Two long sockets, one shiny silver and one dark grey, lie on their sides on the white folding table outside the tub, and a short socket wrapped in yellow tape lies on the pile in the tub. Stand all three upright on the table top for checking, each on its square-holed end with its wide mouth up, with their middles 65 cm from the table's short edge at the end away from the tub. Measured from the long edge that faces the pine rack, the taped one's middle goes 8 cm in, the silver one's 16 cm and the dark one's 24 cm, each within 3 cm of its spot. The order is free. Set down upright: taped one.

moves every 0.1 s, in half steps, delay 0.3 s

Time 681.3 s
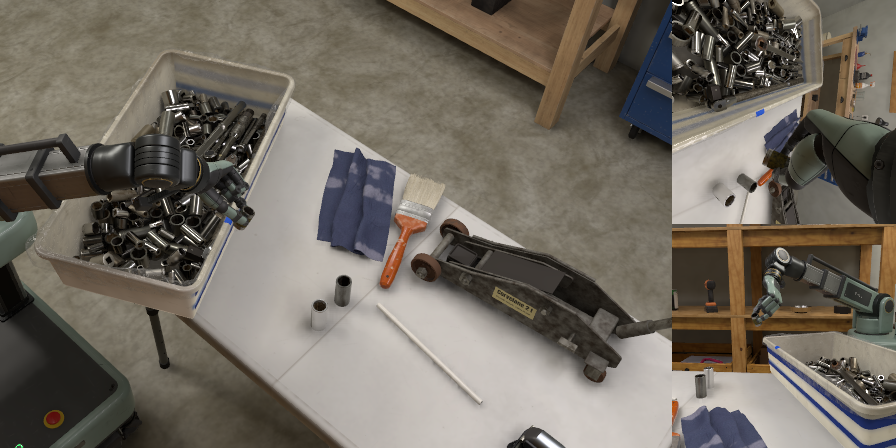C552 R478777470566571478503528596009t515530624i515564625m507545563r490543556e423737460

R539610428511512467500
R539610430511510470500
R539610430512508472500
R537606432510508473500
R531594441508506477500
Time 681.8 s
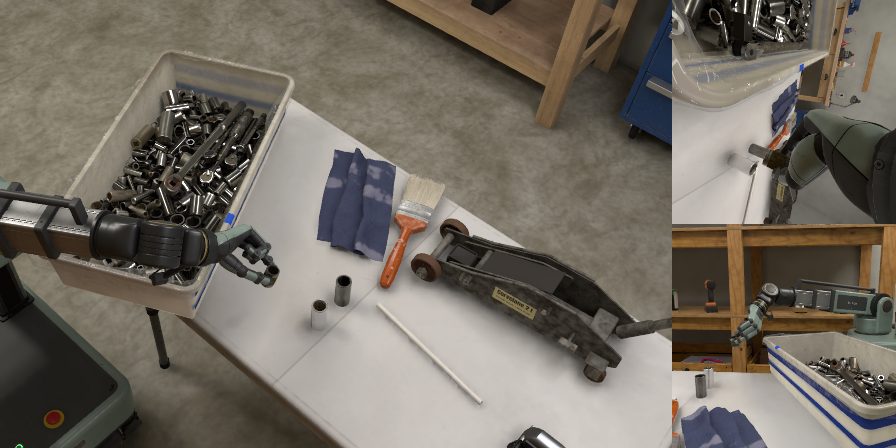C552 R490799453579556475520515597009t515530624i515564625m507545563r490543556e422762446

R526578450506504481500
R519558464505502487500
R513546476503502490500
R506534488
R502528496
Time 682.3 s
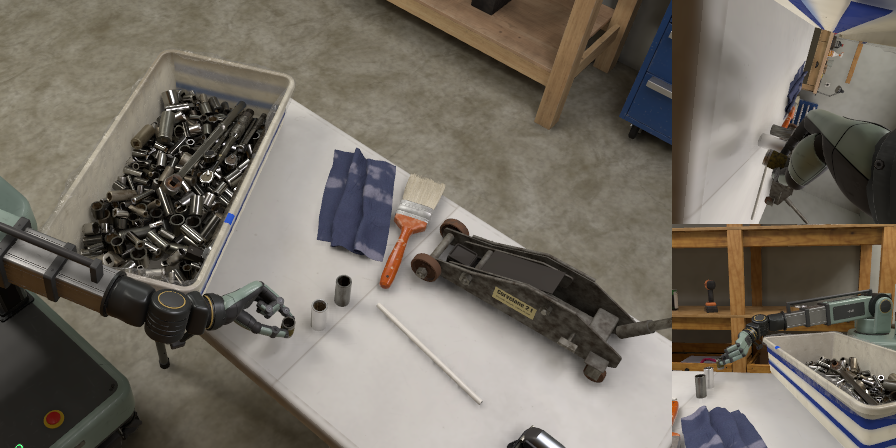C552 R498819440587542475526504597009t516530624i515564625m507545563r490543556e424788435

R499520498
R500514500
R499508498
hold
R499500498
